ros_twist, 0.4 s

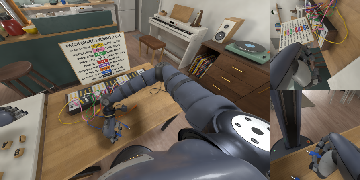R 265 11 36, -26 -29 -92, -74 68 0, 0, tips 18 35 105, 19 56 107, 7 44 63, -10 42 56, -22 41 51. L 507 439 175, 70 12 -71, -18 98 -1, 11, tips 17 -28 106, 17 -65 108, 6 -44 74, -10 -40 66, -22 -40 60. Base. Camera 121 -28 604, 58 -24 -78, -38 -93 0

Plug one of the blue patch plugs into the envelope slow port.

right_twist: {linear: {x: 0.074, y: -0.153, z: 0.077}, angular: {x: 0.46, y: -0.43, z: -0.10}}
right_gripper: {position: 0.000}
right_thumb: {thumb_x: 0.000, thumb_y: 0.000, thumb_z: 0.000}
right_index: {index_x: 0.000, index_y: 0.000, index_z: 0.000}
right_middle: {middle_x: 0.000, middle_y: 0.000, middle_z: 0.000}
right_ring: {ring_x: -0.002, ring_y: 0.002, ring_z: -0.001}
right_little: {little_x: -0.001, little_y: 0.003, little_z: -0.003}
left_twist: {linear: {x: 0.000, y: 0.000, z: 0.000}, angular: {x: 0.00, y: 0.00, z: 0.00}}
left_gripper: {position: 0.011}
left_thumb: {thumb_x: 0.000, thumb_y: 0.000, thumb_z: 0.000}
left_index: {index_x: 0.000, index_y: 0.000, index_z: 0.000}
left_middle: {middle_x: 0.000, middle_y: 0.000, middle_z: 0.000}
left_ring: {ring_x: 0.000, ring_y: 0.000, ring_z: 0.000}
left_little: {little_x: 0.000, little_y: 0.000, little_z: 0.000}
cmd_vel: {linear: {x: 0.000, y: 0.000}, angular: {z: 0.000}}
